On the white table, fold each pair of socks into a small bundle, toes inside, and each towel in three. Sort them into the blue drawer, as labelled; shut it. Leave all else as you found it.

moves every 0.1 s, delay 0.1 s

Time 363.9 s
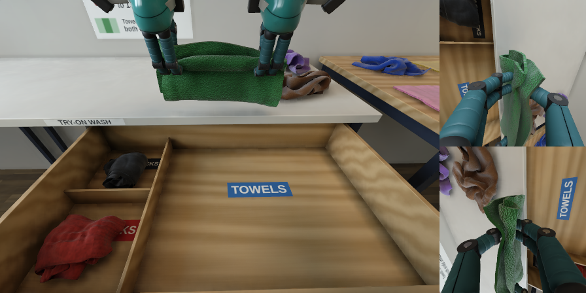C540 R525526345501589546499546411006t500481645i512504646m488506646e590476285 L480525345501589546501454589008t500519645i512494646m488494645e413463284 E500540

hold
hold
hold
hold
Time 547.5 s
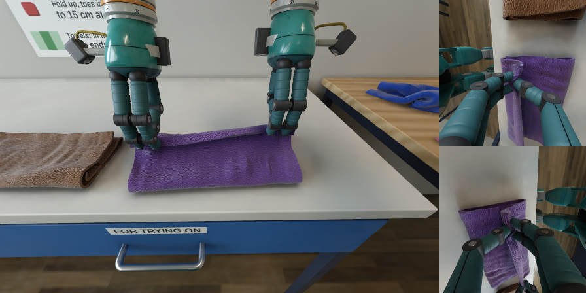C539 R526540314499595469498469405000t500489644i512503647m488504646e584468287 L476540306499595469502531595000t500509645i512495647m488495647e417462284 E500539

R500510506498501500500 L500508506498500501500
R500509506498500500500 L499508505498500501500
R500509506498500500500 L499508505498500500500
R500509506 L499507504498500500500
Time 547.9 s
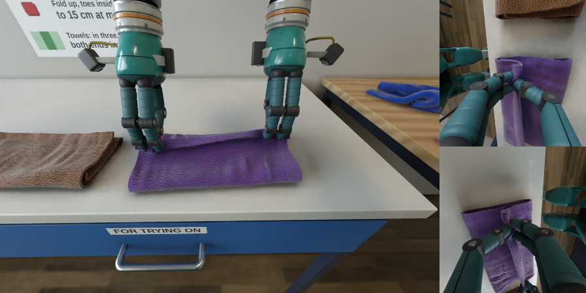C539 R526543316499594466497466406000t500489644i512503647m488504646e580472287 L476543308499594466502534594000t500509645i512495647m488495647e419465285 E500539

R500509505499500500500 L500507504498500500500
R500509504498500500500 L500507504
R500508503498500500500 L500507503499500500500
R500505502 L499504502499500500500
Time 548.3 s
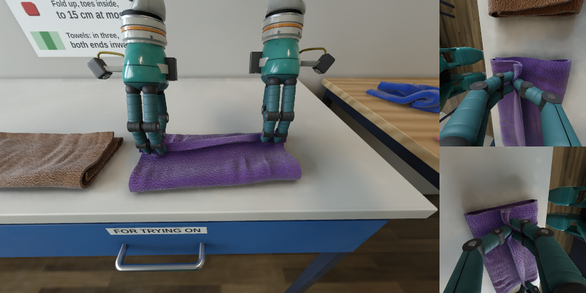C539 R526547318499593463497463407000t500489644i512503647m488504646e577475288 L476546310499593464502536593000t500509645i512495647m488495647e421468286 E500539

hold
L500500500
hold
Rt500522488i500480489 Lt500477487i500520489m500518490
R500500502501500500500t500514493i500490494m500492495 L500501502501500500500t500486492i500511493m500509494
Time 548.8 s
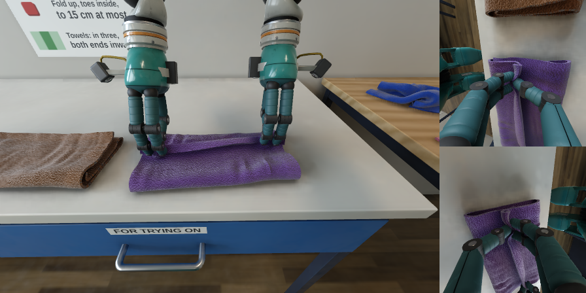C539 R526548318499593463497463407000t500489644i512503647m488504646e577475288 L476547310499593463502537593000t500509645i512495647m488495647e422468286 E500539

R500501504502500500500t500497499i500509498m500509499 L500501504502500500500t500504498i500493498m500492498
R500501505503500500500t500485501i500520499m500518500 L500501506502500500500t500517501i500482500m500482500
R500501505503500500500t500482502i500523500m500521501 L500501506503500500500t500520501i500479500m500479500
R500501506503500500500t500484502i500519501m500518501 L501501506503500500500t500517502i500482501
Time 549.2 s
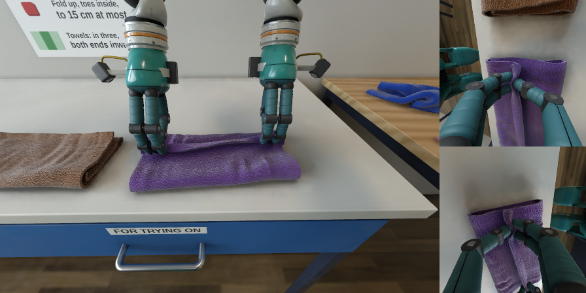C539 R526548320499594466497466406014t500483645i512513646m488514646e577475288 L476548312499594465502535594015t500517645i512486646m488485646e422468286 E500539

R500501507503500500500t500493500i500509500m500509500 L501501507504501500500t500507500i500491500m500492500
R500501507504500500500t500499500m500503500 L501502508504501500500t500501500i500497500
R500501507504500500500 L500501508504500500500
R500501508505500500500 L500501509504500500500i500501500
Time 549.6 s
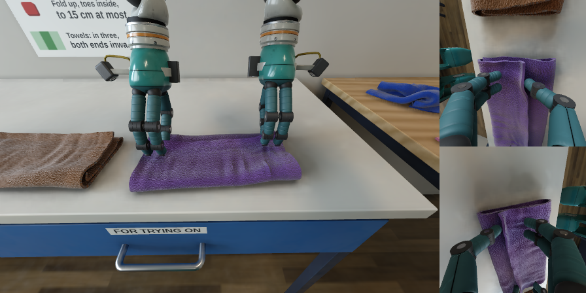C539 R526549323499596471497471404037t500472645i512526646m488526646e577475288 L476548315499596471503529596038t500528645i512473647m488474646e423468286 E500539

R499501509505500500500 L500501510505500499500
R500500509505500500500i500500501e499494501 L500501510506500499500
R500501510506500500500 L499500510506500500500
R500500510506500500500 L500500510506500500500
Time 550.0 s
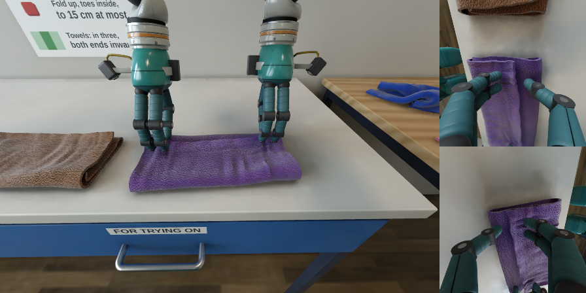C539 R526549327499598478497478402036t500473646i512527646m488526647e577473288 L476549319500598478503522598037t500527645i512474647m488474646e422467286 E500539

R500501510505501500500i500499500 L500501510505500500500
R500500510505501500500 L500500511505500500500
R500500510505500500500 L500500510505500500500
R500500509504500499500 L500500509504500500500
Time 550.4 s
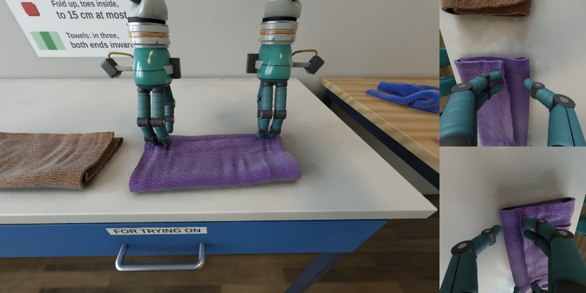C539 R526549332499599486497486401036t500473646i512526647m488526647e577472288 L476549324499599486503514599037t500527645i512474647m488474646e422466286 E500539

R500500508503500499500 L500500509503500500500
R500500507503500500500 L500500508503500500500
R500500507503500500500 L500500508503500500500
R500500506503500500500 L500500507502500500500
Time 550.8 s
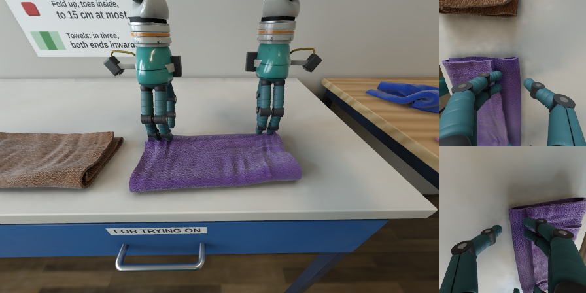C539 R527549336500600491497491400036t500473646i512526647m488526647e576472288 L476549328499600491503509600037t500527645i512474647m488474646e423466286 E500539

R499500505 L500500506502500500500
R500500505502500500500 L500500506502500500500
R500500505 L500500505502500500500
R500500503501500500500 L500500503
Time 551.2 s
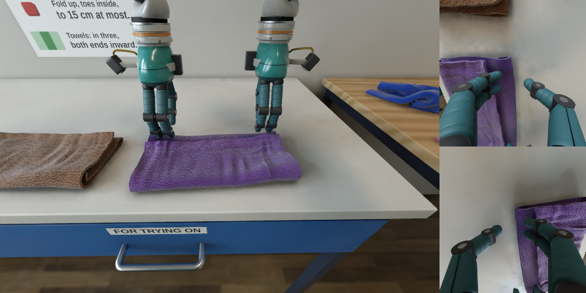C539 R526549338500600494497494400036t500473646i512526647m488526647e575472288 L476549331499600493503507600037t500527645i512474647m488474646e424466287 E500539

hold
hold
hold
R501494500501504500500 L500494500501500499500t500509500i500491500m500491500
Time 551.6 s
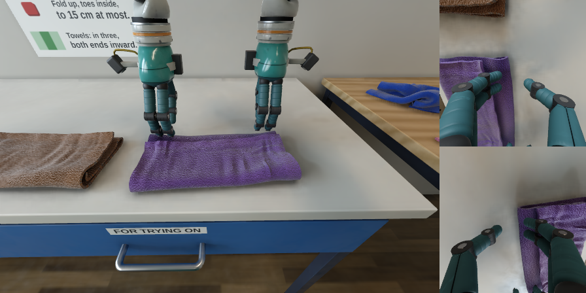C539 R526549338500600495497495400036t500473646i512526647m488526647e575472288 L476549331499600494503506600037t500527645i512474647m488474646e424466287 E500539

R501489500502508500500 L499489500502500499500t500515500i500485500m500485500
R501486500502509500500 L499486500502500500500
R501487500501509500500 L499488499502500500500t500508500
R501487500501509499500 L498488500502500500500
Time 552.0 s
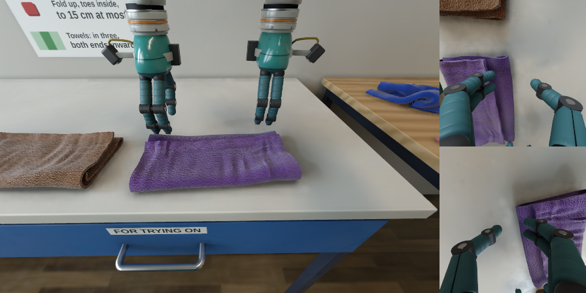C539 R527544338499600497484497401036t500473646i512526647m488526647e578469288 L476544331500600497503503600064t500541645i512461647m488460646e421463286 E500539

R501488500502509499500 L498488500502500500500
R501490500502510500500 L498490500
R502493500502510500500 L498493500501500500500
R502495500500510500500e503493500 L498495500501500500500
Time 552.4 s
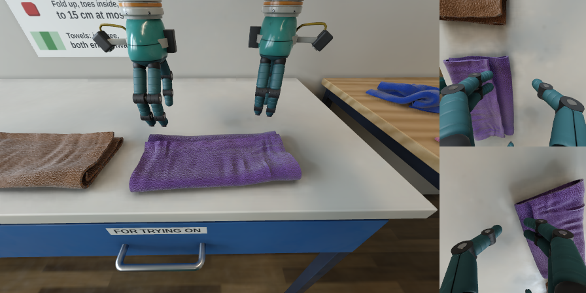C539 R527540338500600500470500405036t500473646i512526647m488526647e580466288 L475540331500600499503501600066t500542645i512459647m488459646e419460285 E500539

R502496500499511501500e502494500 L498496500501500500500
R502497500499512502500 L497497500501500500500
R502497500499512502500 L496496500
R502498500499512501500 L496497500
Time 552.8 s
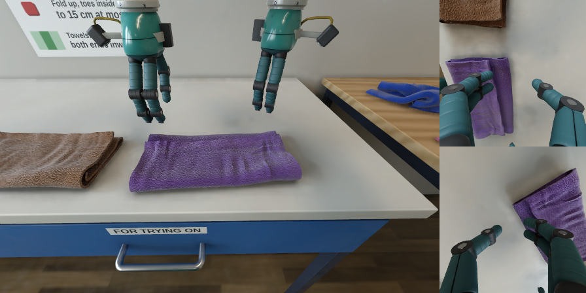C539 R528538338497600499452498412036t500473646i512526647m488526647e581465288 L473538331500600501503499600066t500542645i512459647m488459646e417459285 E500539

R502497500499512501500 L496497500501500500500
R502497500499513502500 L495497500
R502497499498513502500 L494497499
R502497499498514502500 L494497499
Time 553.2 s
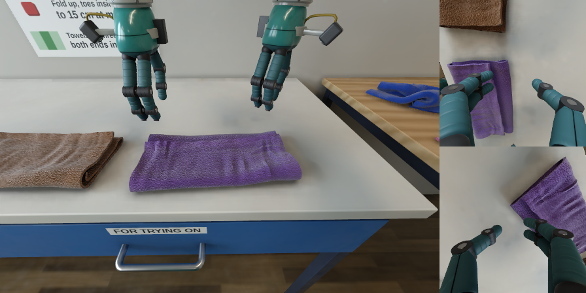C539 R529537338494600497436494423036t500473646i512526647m488526647e583465287 L471536331500600502503498600066t500542645i512459647m488459646e415458284 E500539

R503497500499515502500 L495497500501500500500
R503498500499515502500 L494497500
R503498500498515502500 L492497500501499500500
R503498500498516503500 L492498499
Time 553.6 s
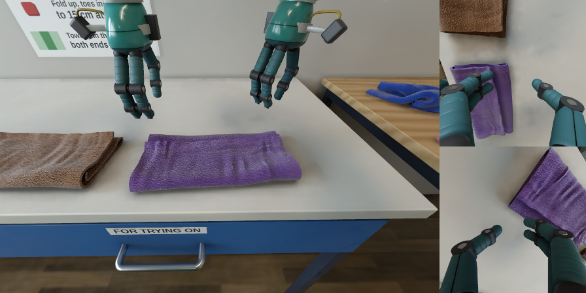C539 R530536338491600497422491438036t500473646i512526647m488526647e585465286 L468535331500600503502497600066t500542645i512459647m488459646e413456283 E500539

R503498499498517503500e508496497 L492498499
R503499499499517502500 L492498500501500500500
R504498500499517502500 L492498500
R504499499498517502500 L491499499501500500500
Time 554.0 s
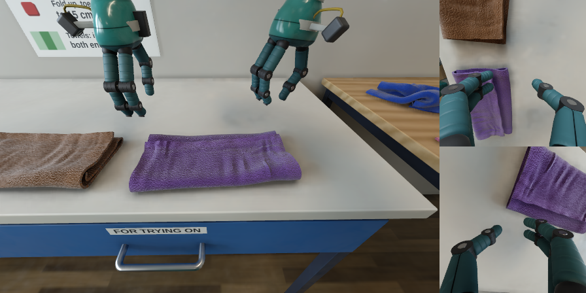C539 R531535338486599498409487460036t500473646i512526647m488526647e589464285 L465535331500600504502496600066t500542645i512459647m488459646e410456281 E500539

R503499499498518503500 L491499499
R503499499498518503500 L491498500501499500500
R504499499498518502500 L492498500
R503499500498518502500 L492498500501500500500e494494496
